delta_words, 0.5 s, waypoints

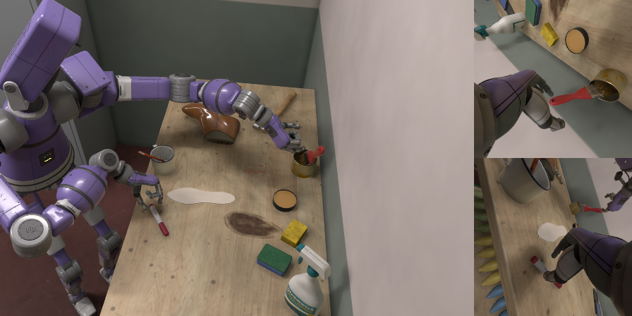R -229 1097 839, 22 90 -38, 87 0 50, 21, tips 15 22 125, 15 72 126, 6 44 74, -10 40 66. L 249 925 995, 87 33 37, -20 -45 87, 39, tips 15 -10 125, 15 -83 126, 7 -43 74, -10 -40 66. Camera 1146, 3 72 69, 100 -5 0

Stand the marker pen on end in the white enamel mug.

R down 36 tipaway 0 close 1t500500500i500500500m500500500r500500500 L right 0 open 1t500500500i500499500m500500500r500499500
